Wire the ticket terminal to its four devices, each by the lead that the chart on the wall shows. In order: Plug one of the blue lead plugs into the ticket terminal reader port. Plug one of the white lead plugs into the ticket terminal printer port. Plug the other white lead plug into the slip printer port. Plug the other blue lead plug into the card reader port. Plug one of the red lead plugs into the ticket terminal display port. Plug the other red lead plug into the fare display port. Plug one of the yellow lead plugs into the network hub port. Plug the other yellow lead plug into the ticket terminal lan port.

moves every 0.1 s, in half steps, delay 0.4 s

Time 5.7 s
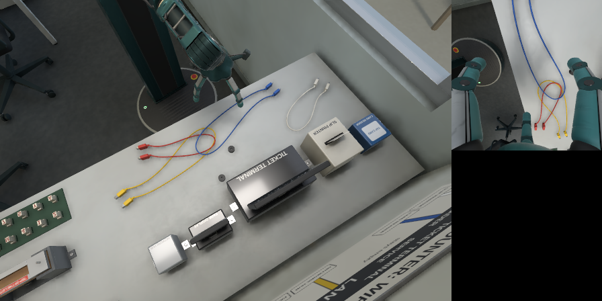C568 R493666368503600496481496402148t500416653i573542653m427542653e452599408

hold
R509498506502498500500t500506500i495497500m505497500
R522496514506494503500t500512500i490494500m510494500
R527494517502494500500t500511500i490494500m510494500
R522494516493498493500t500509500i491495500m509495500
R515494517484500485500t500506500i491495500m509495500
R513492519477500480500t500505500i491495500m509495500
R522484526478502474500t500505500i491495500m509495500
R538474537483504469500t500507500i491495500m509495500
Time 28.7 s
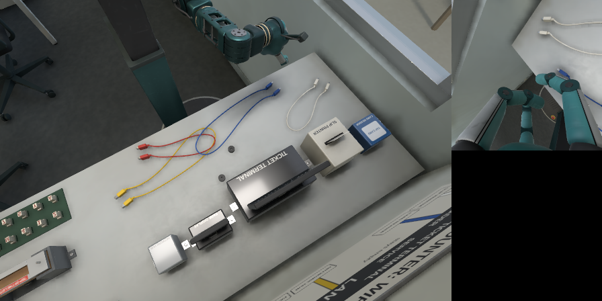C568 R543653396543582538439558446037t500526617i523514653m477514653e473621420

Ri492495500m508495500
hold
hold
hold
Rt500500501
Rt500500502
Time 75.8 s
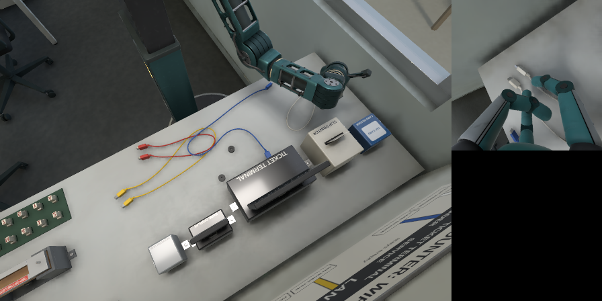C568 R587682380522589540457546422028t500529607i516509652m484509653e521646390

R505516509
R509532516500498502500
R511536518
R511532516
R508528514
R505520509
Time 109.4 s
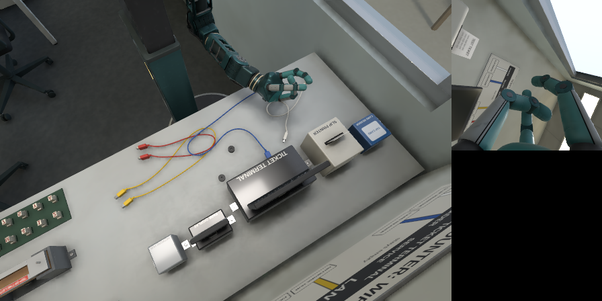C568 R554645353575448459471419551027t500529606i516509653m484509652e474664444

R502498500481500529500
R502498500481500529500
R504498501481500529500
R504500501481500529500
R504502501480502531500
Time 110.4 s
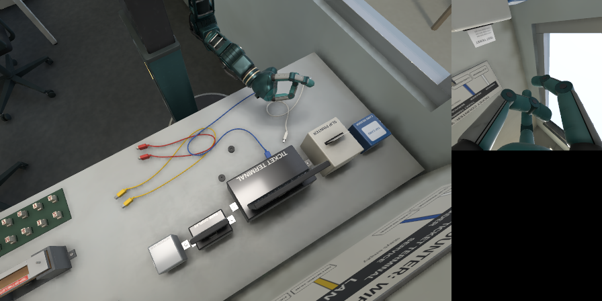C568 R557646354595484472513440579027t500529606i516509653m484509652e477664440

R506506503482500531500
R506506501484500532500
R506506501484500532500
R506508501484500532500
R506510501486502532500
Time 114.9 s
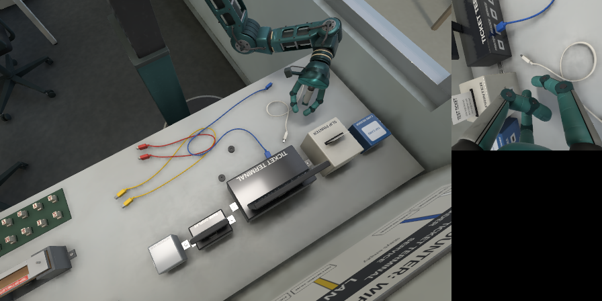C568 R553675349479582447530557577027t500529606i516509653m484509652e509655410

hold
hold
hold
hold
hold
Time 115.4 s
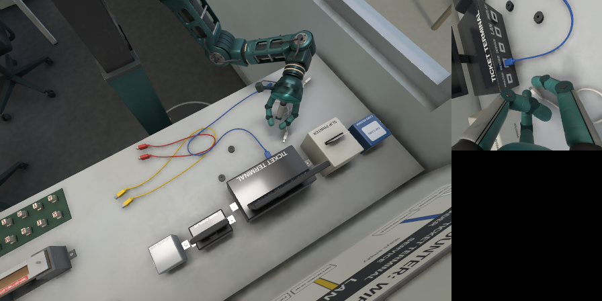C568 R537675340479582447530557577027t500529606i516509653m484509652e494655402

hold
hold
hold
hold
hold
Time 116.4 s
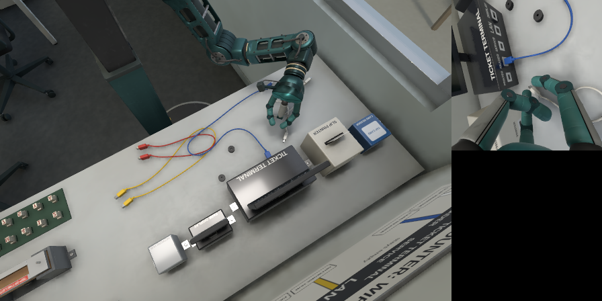C568 R539675341479582447530557577027t500529606i516509653m484509652e495655402

R536522525
R531516520
R522512514
R513508508
hold
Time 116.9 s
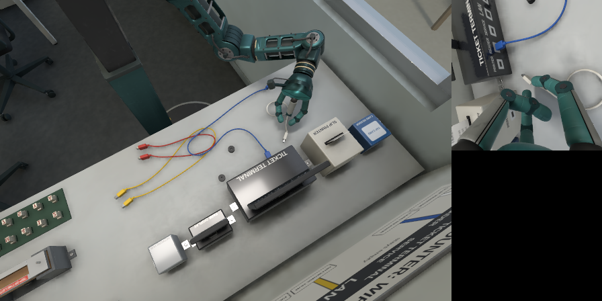C568 R548681347479582447530557576027t500529606i516509653m484509652e502651404

R502500500
hold
hold
R496514489498498500500
R492528478
R488532474
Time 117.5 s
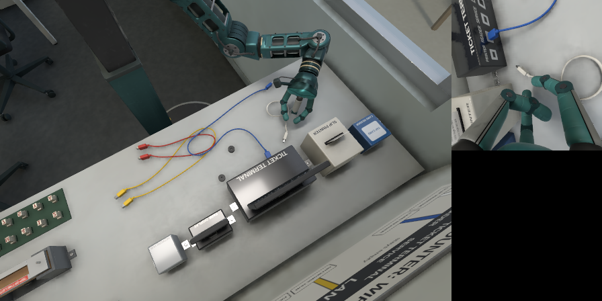C568 R552683349479582447530557577027t500529606i516509653m484509652e504649405

R490530476
R493526482
R496520489
R497516493
R498512498
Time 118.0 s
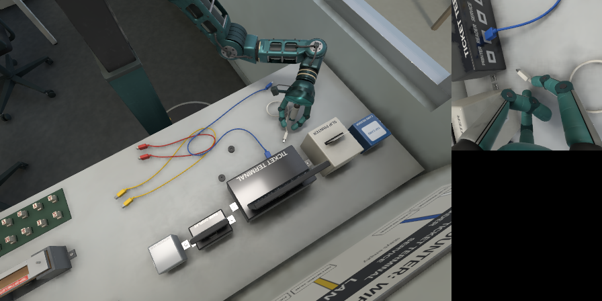C568 R550689344479582446529558576027t500529606i516509653m484509652e503650403

R500508500
R500506500m499500501
Ri502501502m499501502
Ri503502503m498501503
Ri492495500m508495500
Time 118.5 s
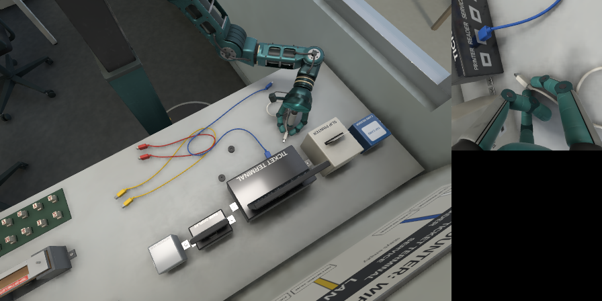C568 R549692342480582446529558576025t500529606i514508652m485508652e502650402

Ri485491492m515491492
Ri487492492m513492492
Ri491496494m509496494
Ri492496496m508497495
Ri492496496m508497496
Ri492496496m508497496
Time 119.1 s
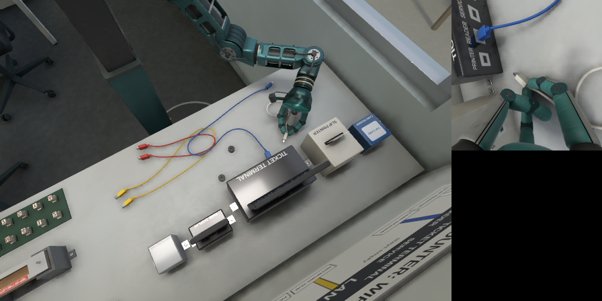C568 R549693342480582446529558576017t500529606i509505651m491505651e502650402

hold
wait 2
R500504500
R500508500
hold
R500506500
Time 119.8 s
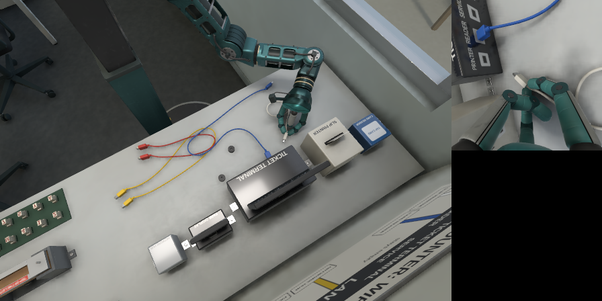C568 R549693342480582446529558576017t500529606i509505651m491505651e502650402

R500496500
R500486500
R500474500
R498472500t500500498
R498482500
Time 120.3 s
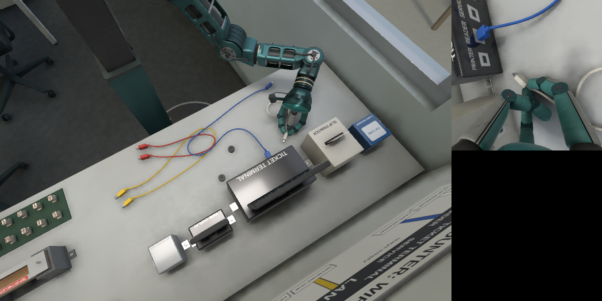C568 R549693342480582446529558576017t500529606i509505651m491505651e502650402

hold
hold
hold
Rt500500501i484491490m509495498
Ri484491489
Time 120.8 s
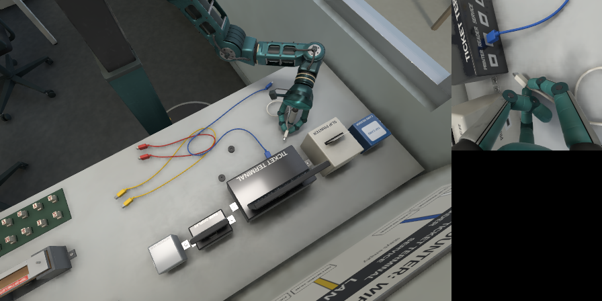C568 R549688342480582446529557576017t500529604i509505651m491505651e502651402

Rt500500502m509495499
Rm512493495
Ri489494492m515492492
Rt500500498
hold
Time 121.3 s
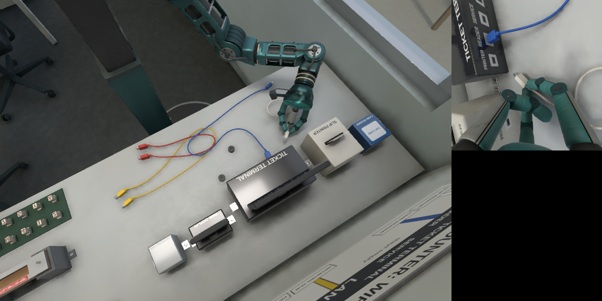C568 R549688342480582446529558576016t500529606i506503649m489506655e502651402

hold
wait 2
R500486500
R500470500
R498456502500496502500
R493450503499492506500
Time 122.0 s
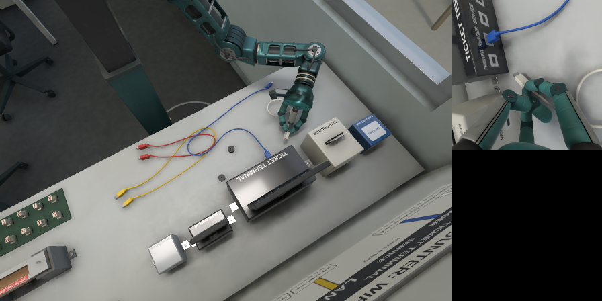C568 R549688342480582446529558576015t500529604i506503649m489506655e502651402

R489454504500488514500
R487464504501484518500
R485474503502480523500
R485480503501478527500
R485486503499476526500
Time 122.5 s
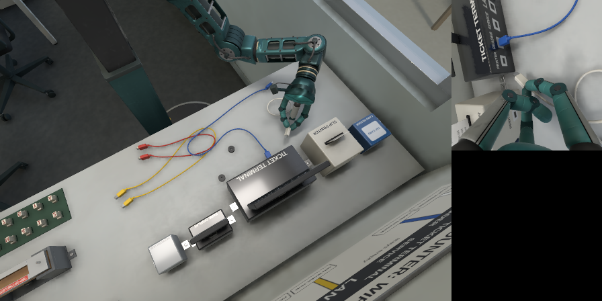C568 R548678342479581445524558577015t500529604i506503649m489506655e501651403

R485490503499476526500
R485494505499476526500
R485496505497478526500
R485498503495478526500
R486500501495478528500
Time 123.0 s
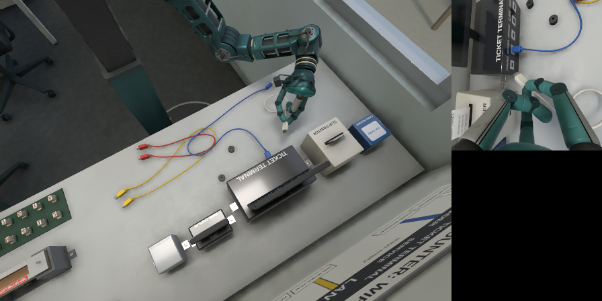C568 R544672343473576441495560580015t500529604i506503649m489506655e496655405

R486502501495478528500
R486504501495478528500
R485506503495478528500
R486508501493478527500
R487510502493478527500
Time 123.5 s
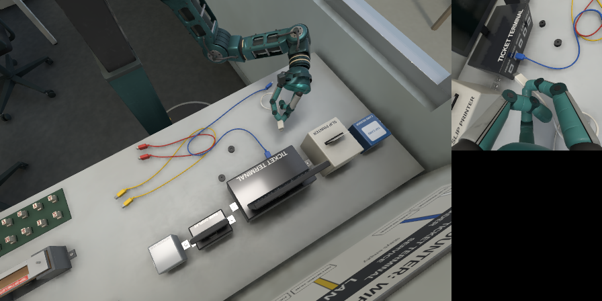C568 R540671344468567433463556574015t500529604i506503649m489506655e488658408

R488510500491480527500
R486514498491480527500
R486516498491480527500
R489520496490480525500
R489522492490480523500
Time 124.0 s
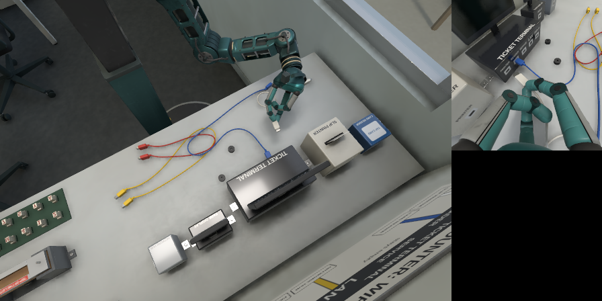C568 R536673344467554423436547561015t500529604i506503649m489506655e479662410

R492528486493484519500
R497532481493488515500
R504530480
R505526483500498502500
R506514489
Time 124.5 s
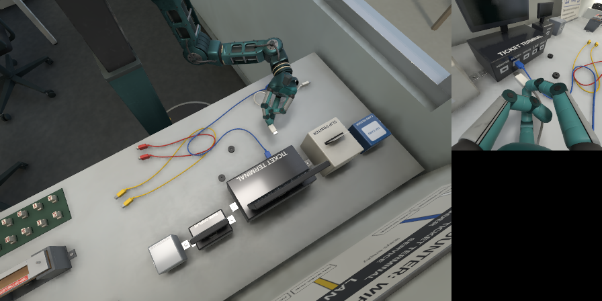C568 R533677342471539413417534543015t500529604i506503649m489506655e470664411

R503506496
hold
R500500500
hold
hold
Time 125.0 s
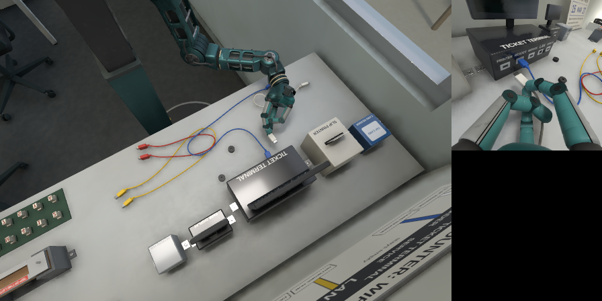C568 R534683338472535411413531539015t500529604i506503649m489506655e471664410

R506504487500500502500
R512508476500502502500
R513508474500502502500
R512506478
R509504483
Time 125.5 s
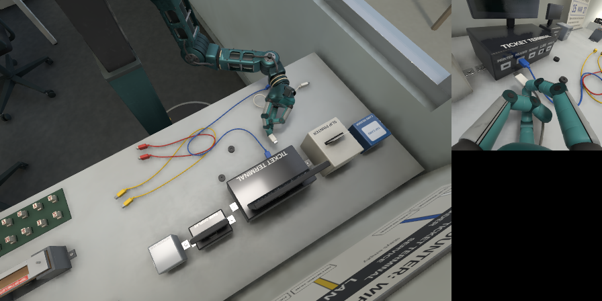C568 R535684337472535411413530539015t500529604i506503649m489506655e471664410

R506500487
R505498493
R503500496
hold
hold
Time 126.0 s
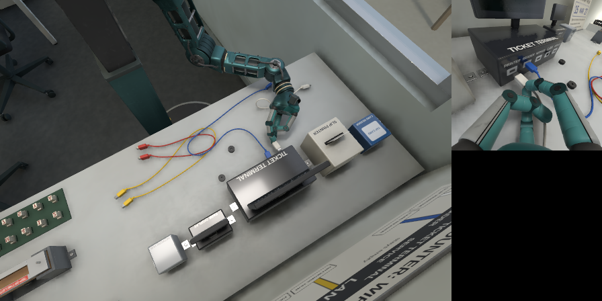C568 R538685331471535411413530540015t500529604i506503649m489506655e476663408

hold
hold
hold
R500500500500502498500
R500500498501502496500
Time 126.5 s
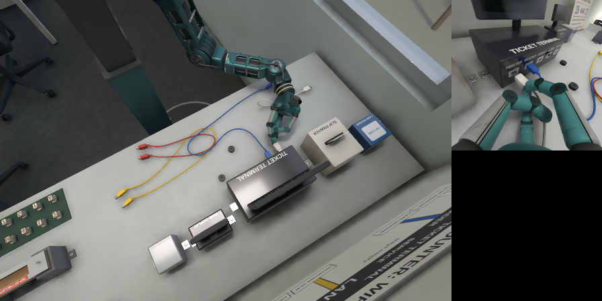C568 R538685331471535411413530540015t500529604i506503649m489506655e476663407

R503500494501500496500
R503500492500500498500
R503500494
R503500494
R503500492
R505500493
hold
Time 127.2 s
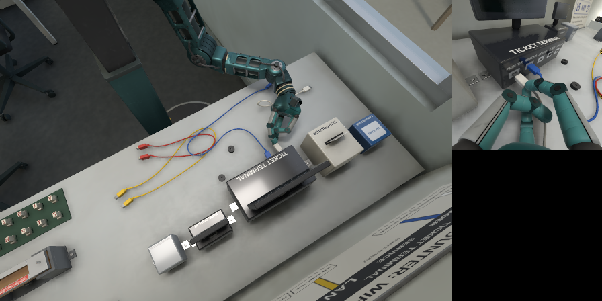C568 R538686330471536411414531541015t500529604i506503649m489506655e477662407

hold
hold
R506498491
R508498489
R510500488
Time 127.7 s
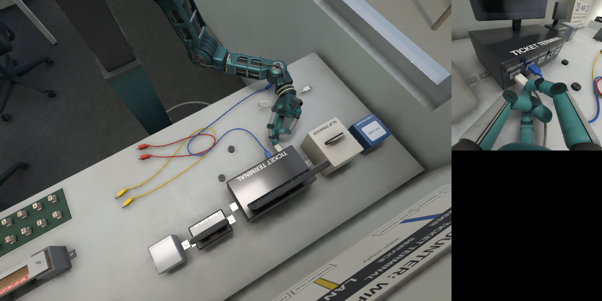C568 R539686329471536411414531541015t500529604i506503649m489506655e478662407

R511500486
R511498484t500500502
R511498482
hold
Rt500500498
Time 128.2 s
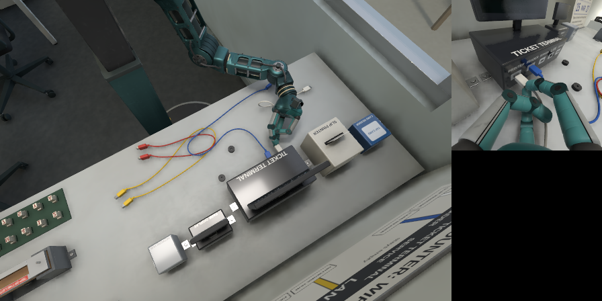C568 R539685329470536412414531542016t500529604i506504648m489506655e479662406

hold
hold
R506500491
R503500494
R500500498
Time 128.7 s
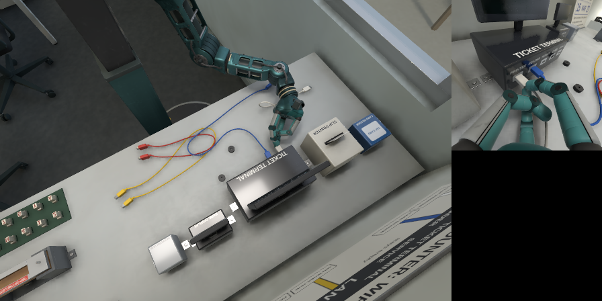C568 R540685328470536412414531542016t500529604i506504648m489506655e480661406

R498500502
hold
hold
Rt500500502i506503500m498501500
Rt500500499i508504499m496502500
Rm495503500
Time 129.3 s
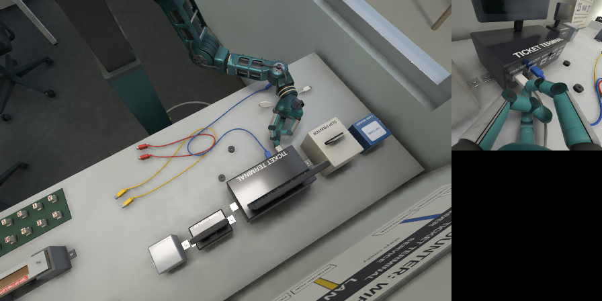C568 R540685328471536411414531541015t500529604i506503648m489506655e479662406

R498500502t500500499i509505501
Ri506503503m499501500
Rt500500501i503502504m500500499
Rt500500501i500500503
Rt500500502i499499502m500500498
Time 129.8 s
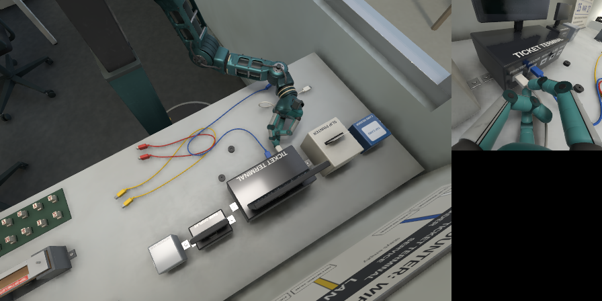C568 R539685328471536411414531541023t500529603i512507647m486508655e479662406

hold
Rt500500502
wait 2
R504490511
R508478522i500500501
R509472530503500496500
R509472532508502491500
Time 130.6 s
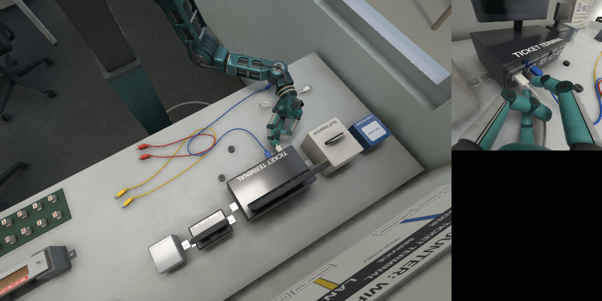C568 R539685328471536411414531541026t500529606i516509652m485509652e478662406

R509476528513504486500
R509480520516506478500
R505486515519508475500
R504488513521508473500
R504490511523508472500
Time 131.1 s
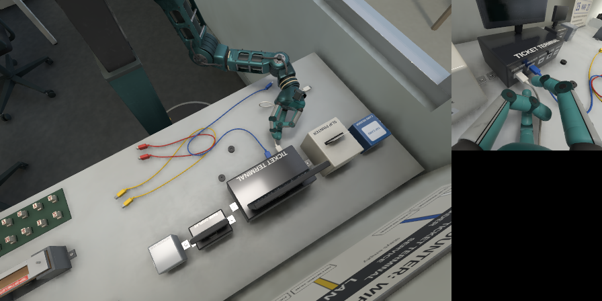C568 R541680335472541413416534543027t500529607i516509653m485509652e479662408

R502490511523510472500
R502490511521510471500
R503492509521510471500
R503492509521510471500
R503492509521512471500
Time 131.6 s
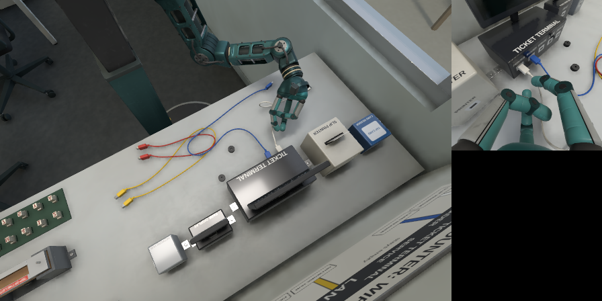C568 R543677339479563425429543556027t500529607i516509653m485509652e480662407

R503494509521512473500
R501494508521512473500
R501494506521512473500
R501496506521512473500
R501496506521514473500
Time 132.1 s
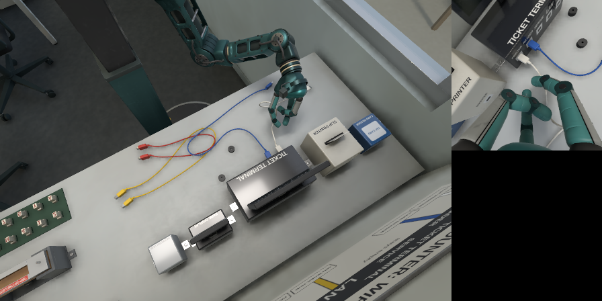C568 R544675342492580441448547571027t500529607i516509653m485509652e480661406

R501496508521514473500
R501496506521514473500
R501498506523516474500
R501498506523516474500
R501496506521516473500
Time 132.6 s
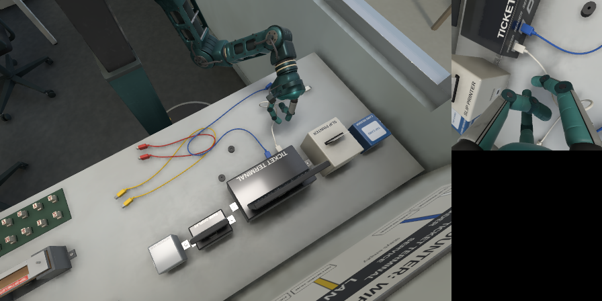C568 R545674344508590458469542585027t500529607i516509653m485509652e480661404

R501496508521516475500
R501498508521516475500
R501498506521516475500
R501498506521518475500
R501498506521518475500
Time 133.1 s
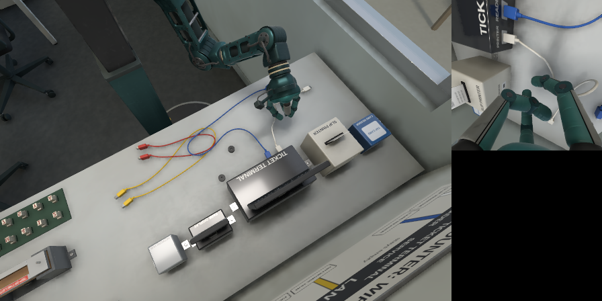C568 R546674347527593474492529595026t500529607i516509653m485509652e479661402

R501500506523518476500
R501500506523518476500
R501498506520518477500
R501498506520518477500
R501498508522520478500
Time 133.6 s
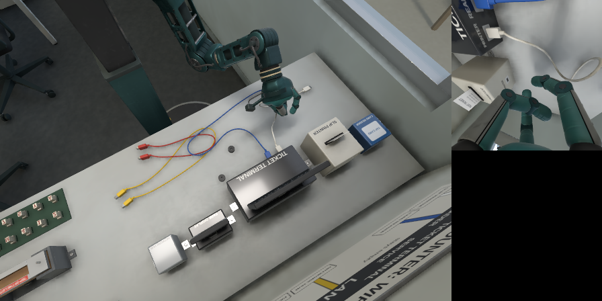C568 R547673349545588486513509599027t500529607i516509653m485509652e476662401

R499500508522520478500
R501500506522520478500
R501500506522520480500
R501500508522520480500
R501500508522520480500
